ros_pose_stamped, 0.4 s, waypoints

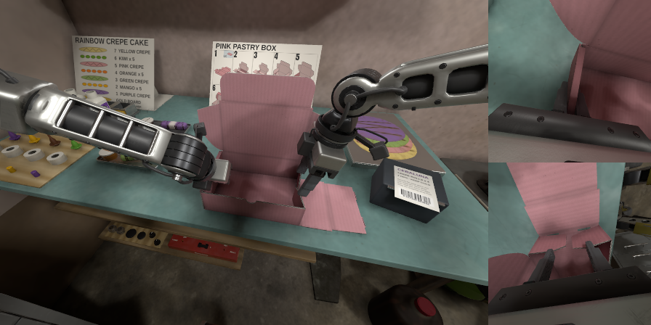R 436 -64 79, 2 19 -98, -100 -1 -3, 59. L 458 157 23, 57 0 -82, -1 -100 -1, 9. Base. Camera 122 16 390, 74 14 -66, 18 -98 0
right_pose: {position: {x: 0.4358, y: -0.0636, z: 0.0791}, orientation: {x: -0.710, y: 0.698, z: 0.057, w: 0.075}}
right_gripper: {position: 0.0594}
left_pose: {position: {x: 0.4580, y: 0.1571, z: 0.0227}, orientation: {x: -0.955, y: 0.004, z: -0.298, w: 0.002}}
left_gripper: {position: 0.0092}
base: {forward: 0.0000, left: 0.0000, turn_left: 0.000}

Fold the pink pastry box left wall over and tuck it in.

right_pose: {position: {x: 0.4293, y: -0.0831, z: 0.0971}, orientation: {x: -0.779, y: 0.614, z: 0.041, w: 0.123}}
right_gripper: {position: 0.0595}
left_pose: {position: {x: 0.4580, y: 0.1571, z: 0.0227}, orientation: {x: -0.954, y: 0.005, z: -0.300, w: -0.004}}
left_gripper: {position: 0.0074}
base: {forward: 0.0000, left: -0.0001, turn_left: 0.000}
